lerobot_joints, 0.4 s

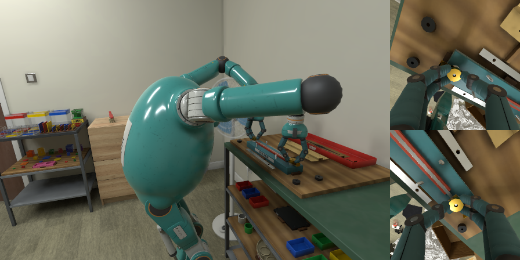R joints 97 78 -80 122 -86 79 -78, 415 -229 915, 1 1 -100, 80 -60 0, 16, tips 0 -17 145, 12 17 147, -12 16 146. L joints 125 49 -107 111 -74 62 18, 421 69 917, 0 0 -100, 48 -88 0, 15, tips 0 18 144, 12 -15 146, -12 -15 147. Torso joints 447. Base. Camera -149 -908 1280, 24 93 -28, 96 -26 -4
{"right_j1.pos": 96.9, "right_j2.pos": 77.9, "right_j3.pos": -80.0, "right_j4.pos": 121.6, "right_j5.pos": -86.0, "right_j6.pos": 78.6, "right_j7.pos": -77.9, "right_grip.pos": 13, "right_thumb_x.pos": 0.0, "right_thumb_y.pos": -16.8, "right_thumb_z.pos": 145.2, "right_index_x.pos": 11.5, "right_index_y.pos": 16.7, "right_index_z.pos": 146.7, "right_middle_x.pos": -11.5, "right_middle_y.pos": 15.7, "right_middle_z.pos": 146.5, "left_j1.pos": 125.2, "left_j2.pos": 48.9, "left_j3.pos": -106.8, "left_j4.pos": 111.0, "left_j5.pos": -73.8, "left_j6.pos": 62.3, "left_j7.pos": 17.8, "left_grip.pos": 12, "left_thumb_x.pos": 0.0, "left_thumb_y.pos": 17.7, "left_thumb_z.pos": 144.4, "left_index_x.pos": 11.5, "left_index_y.pos": -14.7, "left_index_z.pos": 146.4, "left_middle_x.pos": -11.5, "left_middle_y.pos": -14.6, "left_middle_z.pos": 146.7, "t1.pos": 447.1, "forward.pos": 0.0, "left.pos": 0.0, "turn_left.pos": 0.0}

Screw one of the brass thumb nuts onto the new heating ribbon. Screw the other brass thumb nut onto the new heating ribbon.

{"right_j1.pos": 97.7, "right_j2.pos": 78.4, "right_j3.pos": -79.4, "right_j4.pos": 121.5, "right_j5.pos": -84.8, "right_j6.pos": 79.6, "right_j7.pos": -77.6, "right_grip.pos": 22, "right_thumb_x.pos": 0.0, "right_thumb_y.pos": -25.6, "right_thumb_z.pos": 144.4, "right_index_x.pos": 11.5, "right_index_y.pos": 25.5, "right_index_z.pos": 145.9, "right_middle_x.pos": -11.5, "right_middle_y.pos": 24.0, "right_middle_z.pos": 145.9, "left_j1.pos": 126.0, "left_j2.pos": 49.5, "left_j3.pos": -106.5, "left_j4.pos": 111.0, "left_j5.pos": -72.7, "left_j6.pos": 63.0, "left_j7.pos": 19.8, "left_grip.pos": 22, "left_thumb_x.pos": 0.0, "left_thumb_y.pos": 27.1, "left_thumb_z.pos": 144.7, "left_index_x.pos": 11.5, "left_index_y.pos": -24.4, "left_index_z.pos": 146.1, "left_middle_x.pos": -11.5, "left_middle_y.pos": -24.4, "left_middle_z.pos": 146.5, "t1.pos": 447.2, "forward.pos": 0.1, "left.pos": 0.0, "turn_left.pos": 0.0}
